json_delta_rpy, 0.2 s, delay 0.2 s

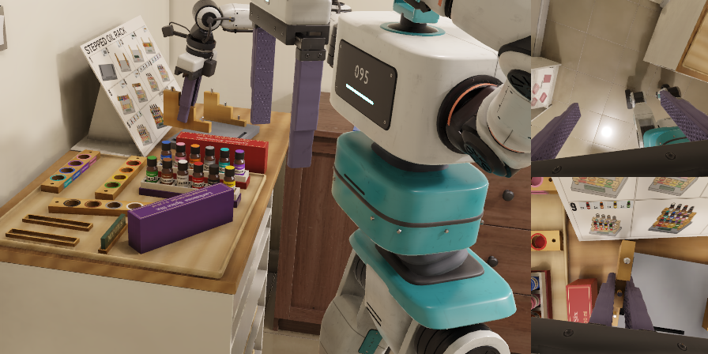R 306 -611 96, 16 -13 -98, -61 -79 0, 13. L 369 239 368, 0 0 -100, 0 -100 0, 128. Base. Camera 617 908 631, -30 -86 -41, -95 31 6

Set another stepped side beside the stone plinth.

{"right": {"position": {"x": -2.7, "y": 0.0, "z": -8.6}, "rotation": {"roll": 0.1, "pitch": 0.0, "yaw": -0.3}, "grip": 0.00}}
